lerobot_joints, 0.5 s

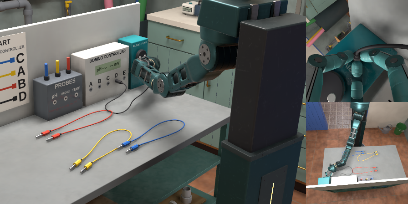R joints 12 48 44 -75 -50 -49, 772 -260 79, 77 -35 -53, 18 92 -34, 9, tips 0 -15 151, 13 7 151, -8 5 149. Torso joints 620. Base. Camera -918 1075 849, 71 -59 -39, -62 -78 4
{"j1.pos": 12.2, "j2.pos": 48.2, "j3.pos": 43.5, "j4.pos": -74.6, "j5.pos": -50.4, "j6.pos": -49.3, "grip.pos": 6, "thumb_x.pos": 0.0, "thumb_y.pos": -15.0, "thumb_z.pos": 151.4, "index_x.pos": 12.8, "index_y.pos": 7.4, "index_z.pos": 151.2, "middle_x.pos": -8.1, "middle_y.pos": 4.7, "middle_z.pos": 148.6, "t1.pos": 619.5, "forward.pos": 0.0, "left.pos": 0.0, "turn_left.pos": 0.0}

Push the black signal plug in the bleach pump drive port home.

{"j1.pos": 12.9, "j2.pos": 45.4, "j3.pos": 49.3, "j4.pos": -72.0, "j5.pos": -49.6, "j6.pos": -52.4, "grip.pos": 10, "thumb_x.pos": 0.0, "thumb_y.pos": -18.2, "thumb_z.pos": 151.6, "index_x.pos": 15.7, "index_y.pos": 9.2, "index_z.pos": 151.7, "middle_x.pos": -10.9, "middle_y.pos": 6.4, "middle_z.pos": 148.7, "t1.pos": 619.4, "forward.pos": 0.1, "left.pos": 0.0, "turn_left.pos": 0.0}
